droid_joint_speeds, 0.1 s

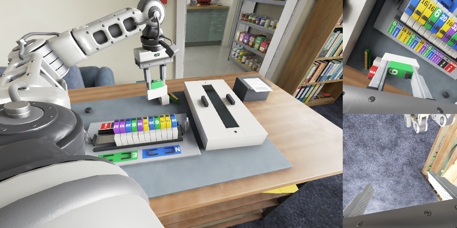R joints 10 121 17 112 -51 101 -152, 298 -358 300, 0 0 -100, 0 100 0, 110. L joints 73 84 -56 101 -89 106 -85, 369 456 152, 0 1 -100, -98 21 0, 42. Torso joints 379. Base. Head 49 40. Camera 96 64 412, 51 58 -64, 75 -66 0

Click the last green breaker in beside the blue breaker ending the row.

[-0.01, 0.03, 0.02, -0.03, 0.02, 0.01, -0.01, 0.00, 0.15, -0.07, -0.07, 0.10, 0.04, 0.07, -0.62, 0.74, -0.012, 0.000, 0.000, 0.00, 0.00, 0.00]
